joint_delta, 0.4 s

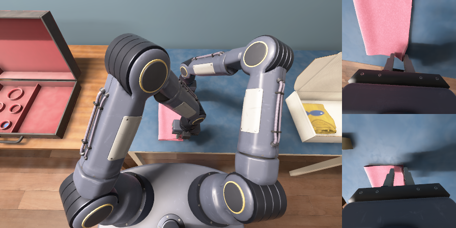R joints -5 60 11 83 -36 40 38, 554 -51 32, 9 14 -99, -1 -99 -14, 26. L joints -48 59 -4 108 -27 37 69, 320 -49 33, -1 14 -99, -1 -99 -14, 26. Torso joints 520. Base. Head 0 60. Camera 40 -1 736, 49 0 -87, 0 -100 0

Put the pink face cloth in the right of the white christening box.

R450490460490481552535501 L530463524526508448480500 B500500500
